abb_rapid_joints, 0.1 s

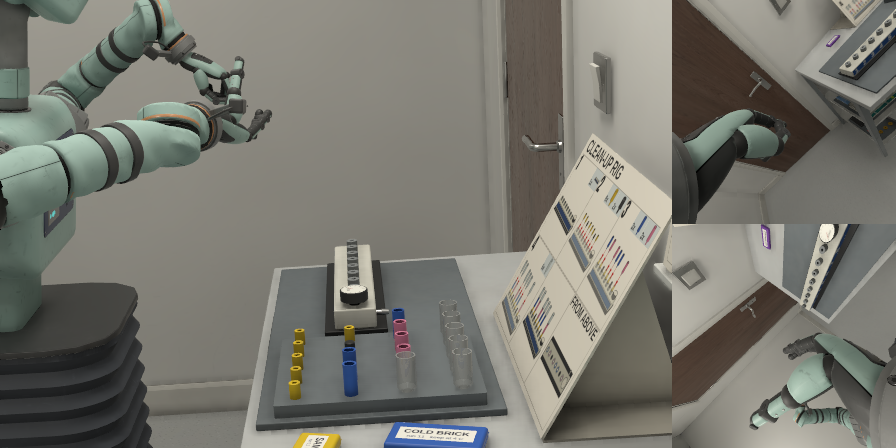R joints 47 96 -26 135 -7 14 -75, 417 -129 365, 33 75 58, 22 54 -81, 81, tips 13 -10 103, 20 89 104, 6 90 105. L joints -33 81 78 131 131 -107 61, 298 419 255, 0 0 -100, -100 0 0, 0, tips 28 -66 80, 24 -89 104, 5 -34 53. Torso joints 237. Base. Camera 549 -1659 576, -2 97 -26, 100 0 -7
T_ROB_R: MoveAbsJ [47.2,96.2,-26.0,135.0,-7.0,13.9,-74.8], vmax, fine, tool0;
T_ROB_R: g_MoveTo 80.6;
T_ROB_R: Set_thumb [12.7,-10.4,103.3];
T_ROB_R: Set_index [19.8,88.9,104.3];
T_ROB_R: Set_middle [5.5,89.6,105.3];
T_ROB_L: MoveAbsJ [-33.4,80.7,78.1,131.2,130.7,-107.0,61.3], vmax, fine, tool0;
T_ROB_L: g_MoveTo 0.0;
T_ROB_L: Set_thumb [27.7,-65.7,79.5];
T_ROB_L: Set_index [23.6,-88.7,104.4];
T_ROB_L: Set_middle [4.5,-33.6,53.5];
Set_torso [237.0];
Set_base [0.0,0.0,0.0];

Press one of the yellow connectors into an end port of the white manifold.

T_ROB_R: MoveAbsJ [46.4,93.8,-23.5,133.7,15.5,-4.8,-53.2], vmax, fine, tool0;
T_ROB_R: Set_thumb [12.6,-10.3,103.3];
T_ROB_L: Set_thumb [27.8,-66.4,79.3];
T_ROB_L: Set_index [23.9,-92.5,102.3];
T_ROB_L: Set_middle [4.5,-34.1,53.2];
